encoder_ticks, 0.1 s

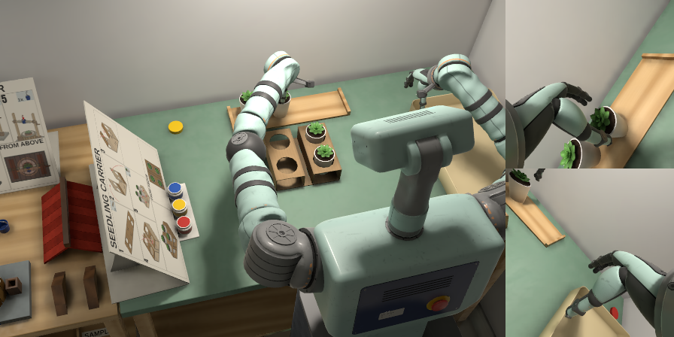R joints 41 52 -12 106 78 -104 61, 555 -306 159, 0 0 -100, 100 5 0, 77, tips 13 -6 105, 18 84 106, 3 84 105. L joints 84 17 -56 42 70 -66 45, 706 28 110, 0 0 -100, -97 26 0, 68, tips 13 1 105, 18 -79 105, 4 -80 105. Torso joints 234. Base. Camera -426 414 1363, 57 -15 -81, -24 -97 1
2510,2642,1914,3252,2940,860,2740,77,13,-6,105,18,84,106,3,84,105,2999,2245,1415,2522,2847,1296,2565,68,13,1,105,18,-79,105,4,-80,105,234,0,0,2048

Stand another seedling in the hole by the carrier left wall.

2510,2642,1914,3252,2940,860,2740,77,13,-6,105,18,83,106,3,85,105,2985,2231,1411,2497,2830,1329,2548,60,13,-2,105,18,-73,105,4,-75,105,234,0,0,2048
